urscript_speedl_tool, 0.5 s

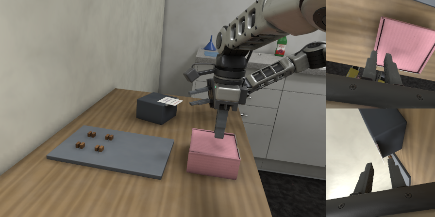R 130 287 910, -94 18 -29, 23 97 -12, 29. L 153 255 563, 0 100 0, 16 0 99, 15. Base. Camera 374, 3 35 94, 100 -7 0

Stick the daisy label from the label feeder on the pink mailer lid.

speedl(in_tool([-0.001, -0.005, 0.073, 0.00, 0.00, 0.00]), a=5) # right
rq_move(188) # right
speedl(in_tool([0.000, 0.000, 0.000, 0.00, 0.00, 0.00]), a=5) # left
rq_move(220) # left
set_base([0.000, 0.000, 0.000])
